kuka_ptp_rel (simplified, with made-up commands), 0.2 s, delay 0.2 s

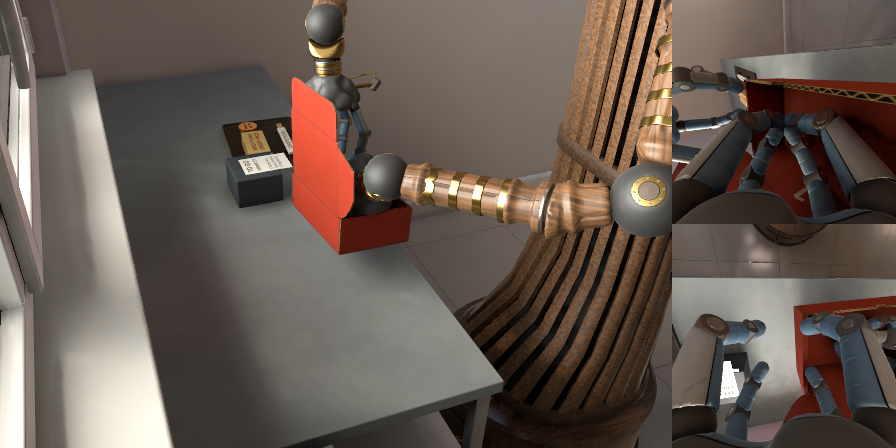R joints 56 70 -109 114 68 -73 16, 569 -166 938, 1 17 -98, 69 72 13, 91, tips 0 -48 179, 47 -4 178, 0 62 178, -48 0 179. L joints 55 45 -102 96 90 -52 -18, 578 -46 906, -4 -81 -59, -69 45 -57, 6, tips 0 14 178, 12 1 178, 1 -11 178, -11 2 178. Torso joints 481. Base. Camera 1021 1135 1675, -28 -78 -56, -94 33 0

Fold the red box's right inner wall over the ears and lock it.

R: GRIP(70.9)
R: SET_middle({middle_x 1.1, middle_y -5.4, middle_z -1.6})
L: GRIP(0.0)
